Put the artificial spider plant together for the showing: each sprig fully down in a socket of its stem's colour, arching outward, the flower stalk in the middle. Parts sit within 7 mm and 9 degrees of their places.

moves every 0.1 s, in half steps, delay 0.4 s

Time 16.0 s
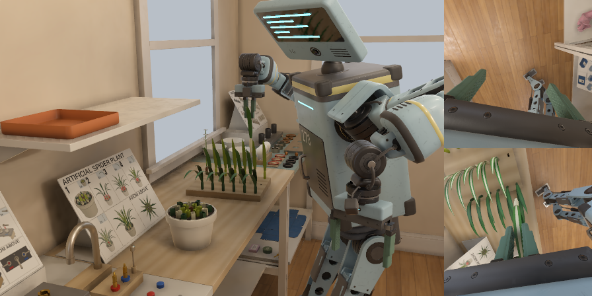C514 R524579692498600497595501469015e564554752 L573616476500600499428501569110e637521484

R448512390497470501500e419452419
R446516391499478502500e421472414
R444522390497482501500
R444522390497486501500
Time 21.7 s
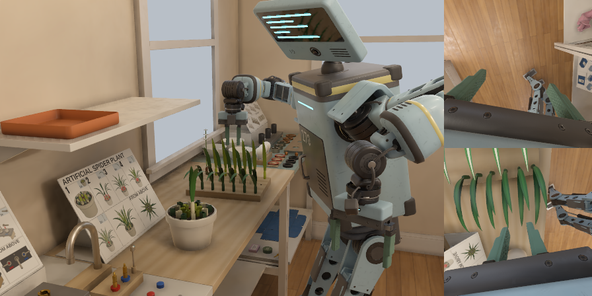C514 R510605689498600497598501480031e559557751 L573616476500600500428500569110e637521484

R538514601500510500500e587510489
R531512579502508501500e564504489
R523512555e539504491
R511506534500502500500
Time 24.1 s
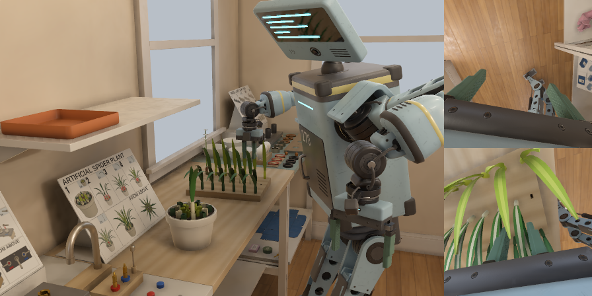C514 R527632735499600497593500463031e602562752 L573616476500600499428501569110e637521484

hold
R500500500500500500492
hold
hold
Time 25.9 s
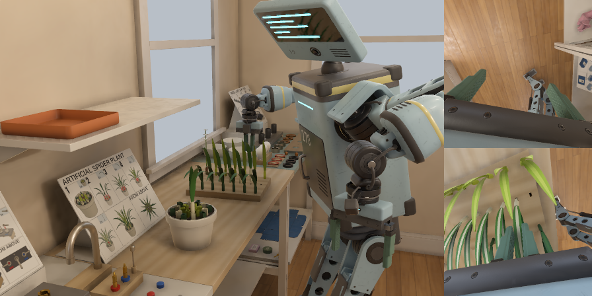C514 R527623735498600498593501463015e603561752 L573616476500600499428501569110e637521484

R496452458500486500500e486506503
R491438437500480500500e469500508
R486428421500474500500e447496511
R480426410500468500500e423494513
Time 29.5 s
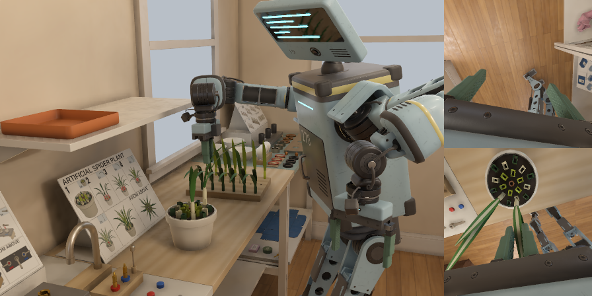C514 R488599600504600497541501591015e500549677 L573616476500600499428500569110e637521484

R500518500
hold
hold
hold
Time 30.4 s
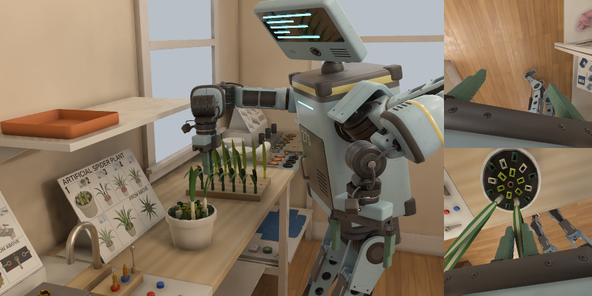C514 R488607600504600496540502591015e499554678 L573616476500600499428501569110e637521484

R500478500
R499466504500502500500
R502456511500504500500
R507464532500508500500
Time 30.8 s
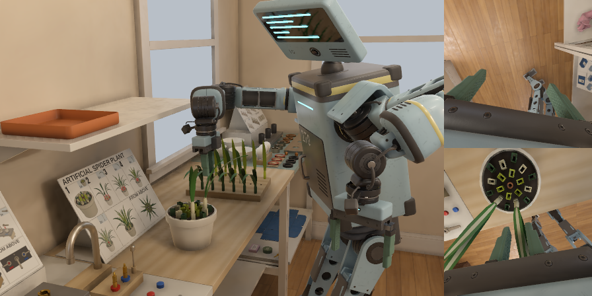C514 R488608600504600497540501591026e499555678 L573616476500600499428501569110e637521484

R517486559500516500500
R526508586501524498500
R533518603499530497500
R538524614499534497500
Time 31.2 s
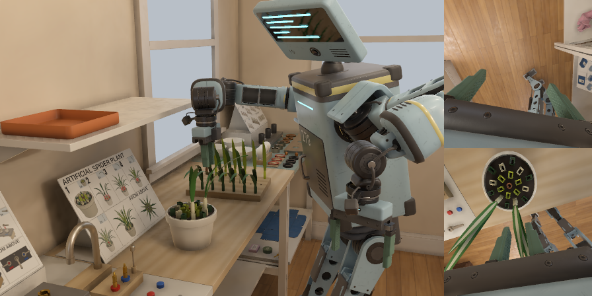C514 R488601601503600497542501591026e500551679 L573616476500600499428500569110e637521484

R539526614498534495500
R539528614496534492500
R539528614496534492500e577514615
R540528612495534492505
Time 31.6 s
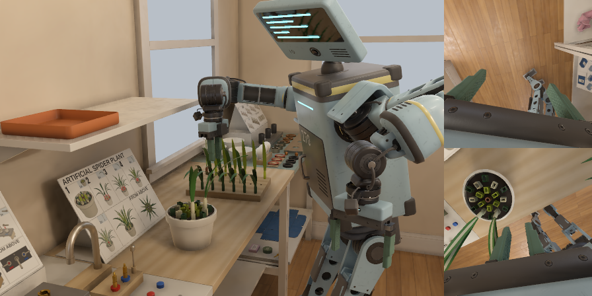C514 R494601622503600496559502580026e503552697 L573616476500600500428500569110e637521484

R543528611492534493500
R543530609492534493500
R543528611492534493500
R545528610494534494500
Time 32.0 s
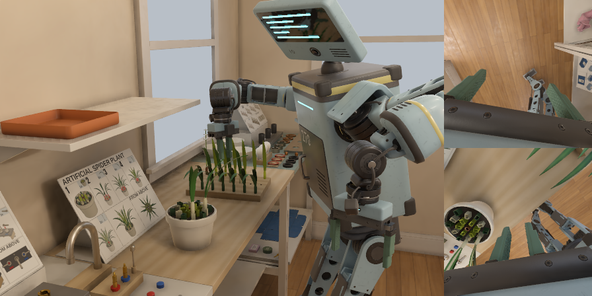C514 R503607647506599491578501562028e517556723 L573616476500600500428500569110e637521484

R548528609493536495500
R552528604494538498500
R557528600496540499500
R556524586498538499500e637490505
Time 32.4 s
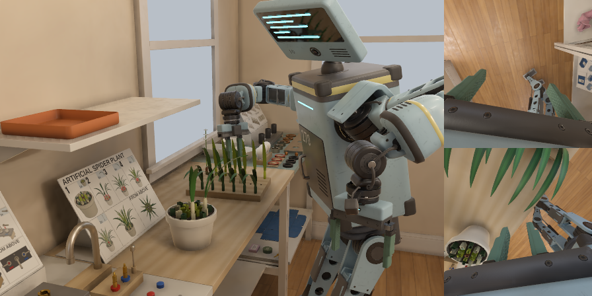C514 R512614672508598483592500539031e544559745 L573616476500600500428500569110e637521484

R549520569501532498500e612496496
R538516548501524498500
R526510529500516500500
R514506514500508500500
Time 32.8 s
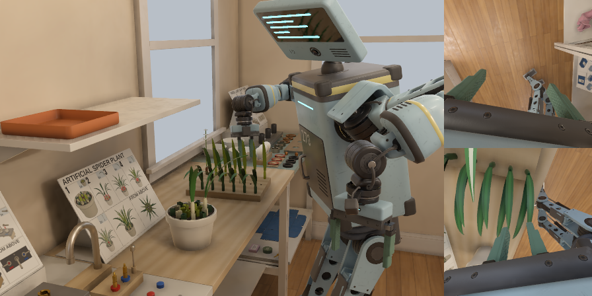C514 R524620694503597477599499511031e578558754 L573616476500600499428500569110e637521484

hold
hold
R500500500
hold
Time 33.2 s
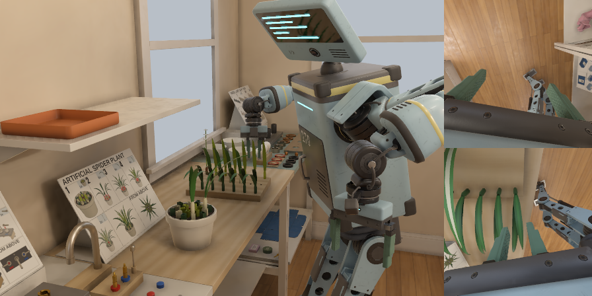C514 R531623703500597476600499494031e598556753 L573616476500600499428500569110e637521485

R501508498
R500522494
R498538489
R497552484
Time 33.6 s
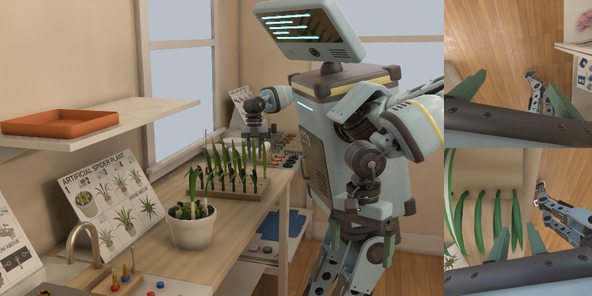C514 R532623704500597476600499494031e599556753 L573616476500600499428501569110e637521484

R497556484501500503500
R498550489
R499536491
R499522496
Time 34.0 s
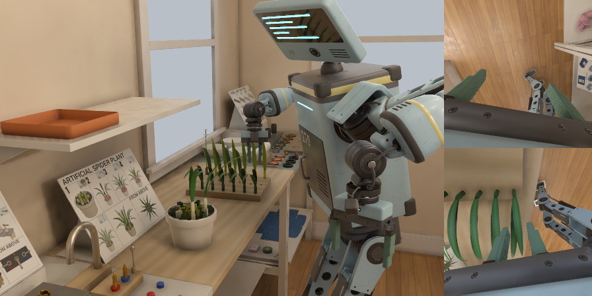C514 R532629702500597476600498494031e596556753 L573616476500600499428501569110e637521484

R499510497
hold
hold
R500500500500500500492
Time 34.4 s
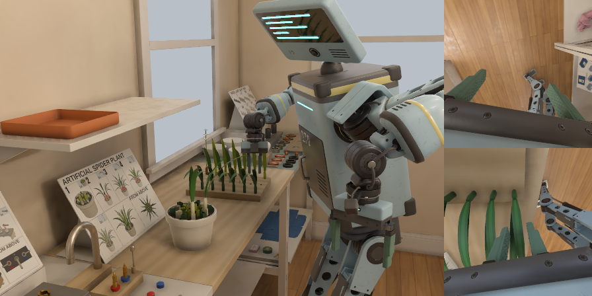C514 R531639699499597476600499494031e590557754 L573616476500600499428501569110e637521484

hold
R500500500500500500492
hold
R500500500500500500493
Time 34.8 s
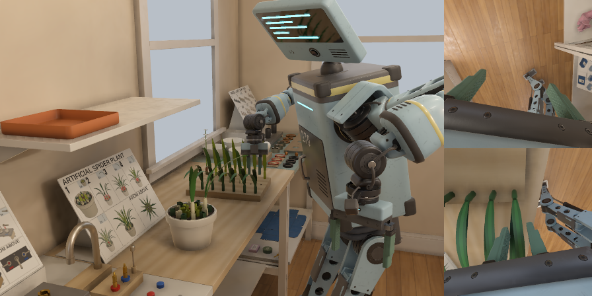C514 R531640699499597476600500494029e589557754 L573616476500600499428500569110e637521484

hold
R497498501500500500493
R498492499
R498482499
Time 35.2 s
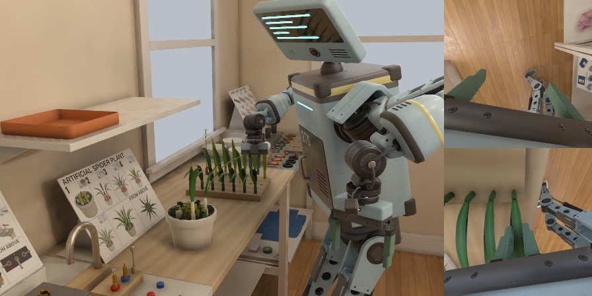C514 R531640699499597476600499494016e589557754 L573616476500600499428500569110e637521484

R500472500
R500466500e517502500
R500468500e517504500
R500476500
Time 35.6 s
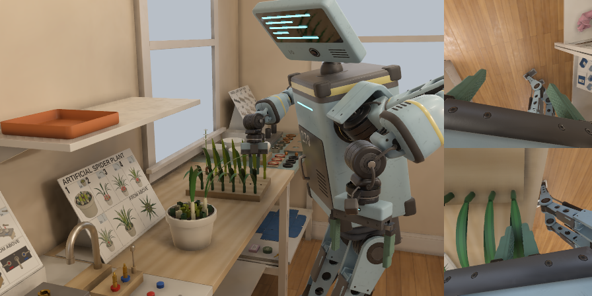C514 R531639699500597476600499494016e589557754 L573616476500600499428501569110e637521484

R501488498
hold
R500500500
hold
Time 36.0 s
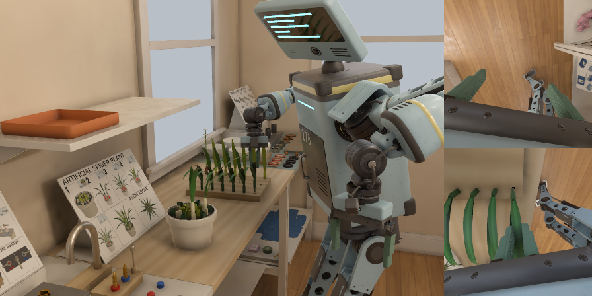C514 R531632699499597477600499494016e593557754 L573616476500600499428500569110e638521484

hold
R499490502500496500500
R498478506500492500500
R495462507498484499500
R494450506498474499500
R490436505500458500500
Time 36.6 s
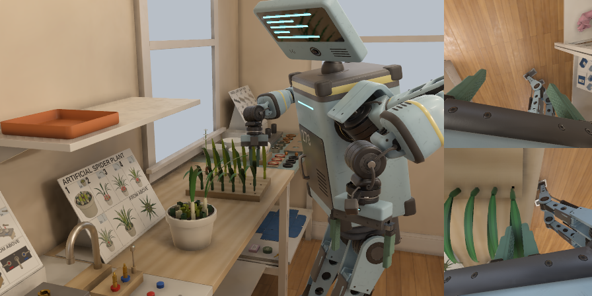C514 R531631699499597477600499494016e593557754 L573616476500600499428501569110e637521484

R485424501500444500500
R481422493500434500500
R478426485500426500500
R473434475500418500500
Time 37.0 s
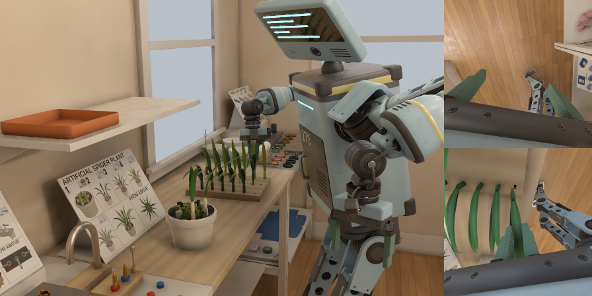C514 R530623700502597476600499507016e593557754 L573616476500600499428500569110e637521484

R466442464500412500500
R461452456500408500500
R457460448500408500500e375492470
R455472443500410500500e377488458
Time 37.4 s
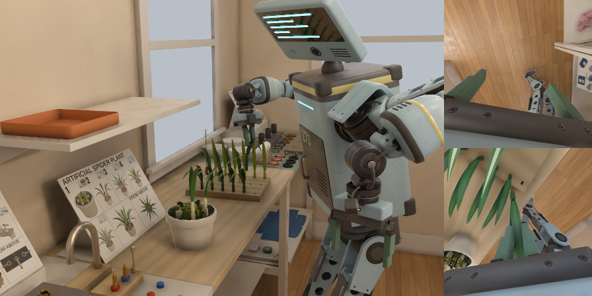C514 R526606699513597481585499553016e582557755 L573616476500600499428501569110e637521484

R452478440500410500500e384484450
R450488437500410500500e391490441
R447492436499408502500e402476435
R445498433500408500500e418452432
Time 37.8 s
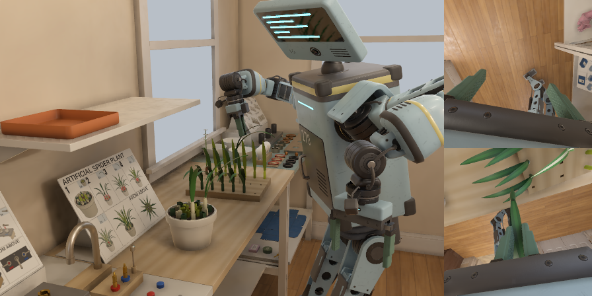C514 R518595690522597493531499595016e556556750 L573616476500600499428501569110e637521484

R444498433499410502500e432434429
R442502432499410504500e443438428
R440508429499408502500e446460427
R439508427497408501500e448480426
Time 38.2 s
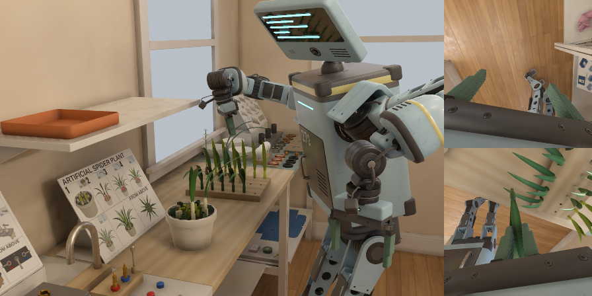C514 R507592676522597510463499593016e532553737 L573616476500600499428501569110e637521484

R439510427497410501500e455496430
R440514425497410501500e459506432
R437512422499408502500e464506434
R437518422500408500500e467510437
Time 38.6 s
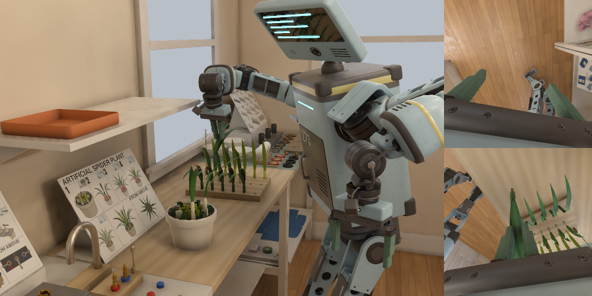C514 R494593661510597522411499546016e518540721 L573616476500600499428501569110e637521484

R438516420497408501500e474512442
R438518420497410501500e479516448
R438518420497410501500e481516446
R438522418498408499500e481520446
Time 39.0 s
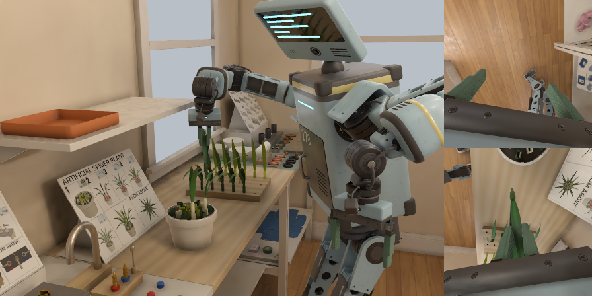C514 R481595644494597523402499479016e508540705 L573616476500600499428501569110e637521484

R439518416497408501500
R442520419497412501500
R444518425497418501500
R455518437498430499500
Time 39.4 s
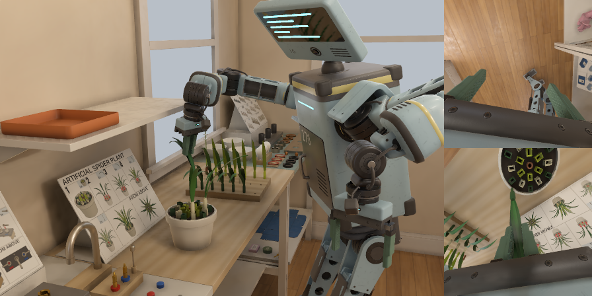C514 R467599626481597514439499420016e503543691 L573616476500600499428501569110e637521484

R465518451498444499500
R476514468497464501500
R485508482497480501500
R495504492498490499500
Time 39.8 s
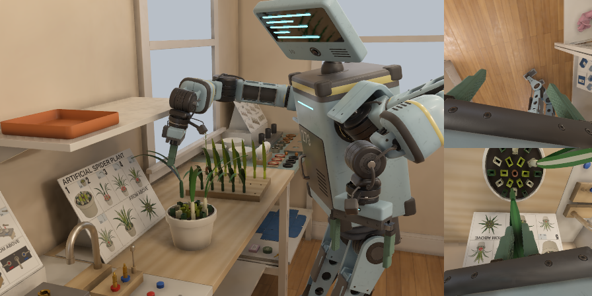C514 R456602610477597501495499400016e500548679 L573616476500600499428501569110e637521484

hold
hold
R499500502
hold
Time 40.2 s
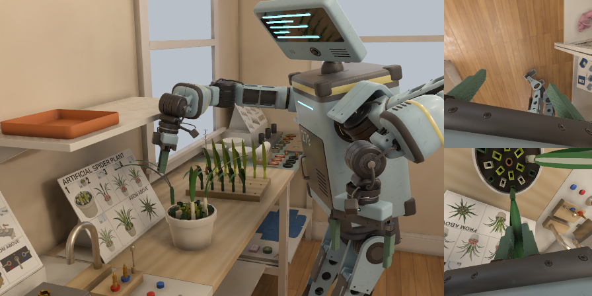C514 R449606600479597491532499405016e499551672 L573616476500600499428501569110e637521484

hold
R500506500
R500512500
R500524500
R500534500
R500536500
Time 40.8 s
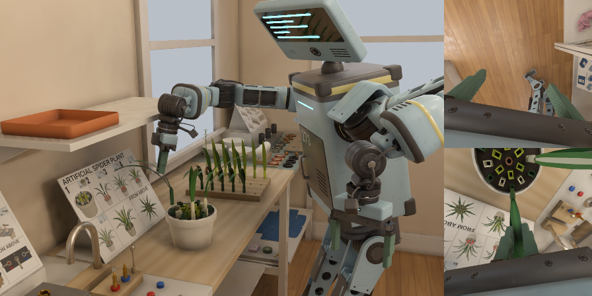C514 R449606600479597490534498406016e499551672 L573616476500600499428501569110e637521484

R500530500
R500516500501500503500
hold
R500502500500500500500
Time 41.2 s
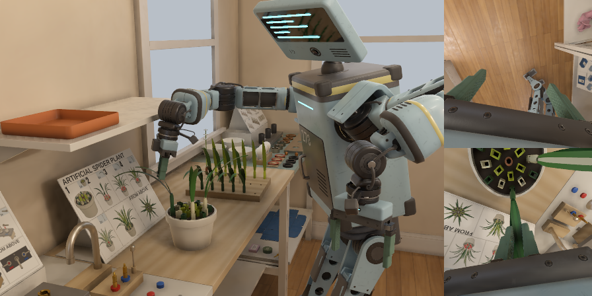C514 R449612600480597490534498406016e499554672 L573616476500600499428501569110e637521484

hold
R500502500500500500510
hold
hold
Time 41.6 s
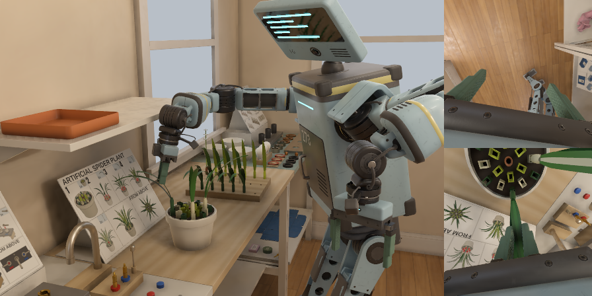C514 R449615600479597491534498406016e499556672 L573616476500600499428500569110e637521484

R500500500
R500498500
R504486501
R508472503
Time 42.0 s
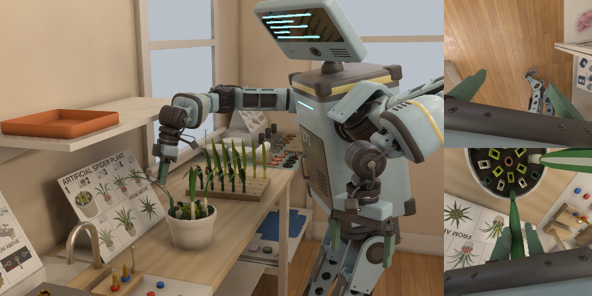C514 R449615600479597491533498406026e499556672 L573616476500600499428501569110e637521484

R512462509500508500500
R517460517500520500500
R526470533500544500500
R535484551501568498500
R540498559501582498500
